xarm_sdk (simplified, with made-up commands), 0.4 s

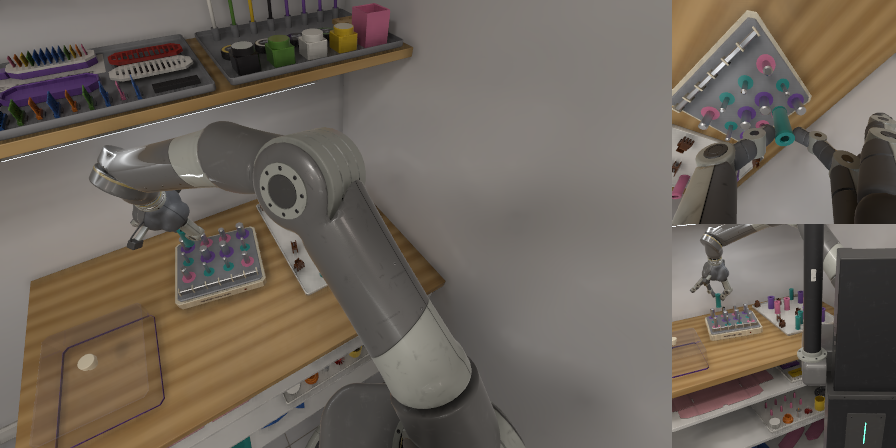R 517 571 168, 31 11 -94, 31 93 21, 21, tips 0 -24 176, 30 114 166, 0 21 178, -30 114 166. Base. Camera 18 159 778, 66 2 -75, 3 -100 0
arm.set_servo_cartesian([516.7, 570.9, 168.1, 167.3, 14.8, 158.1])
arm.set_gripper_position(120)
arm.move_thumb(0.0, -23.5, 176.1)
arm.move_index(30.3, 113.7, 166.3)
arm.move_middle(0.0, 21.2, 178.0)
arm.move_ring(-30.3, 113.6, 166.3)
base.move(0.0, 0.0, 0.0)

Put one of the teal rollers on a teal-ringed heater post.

arm.set_servo_cartesian([505.9, 595.8, 161.0, 166.9, 15.0, 154.9])
arm.set_gripper_position(36)
arm.move_thumb(0.0, -20.0, 175.2)
arm.move_index(30.3, 116.8, 163.6)
arm.move_middle(0.0, 16.6, 176.5)
arm.move_ring(-30.3, 116.8, 163.6)
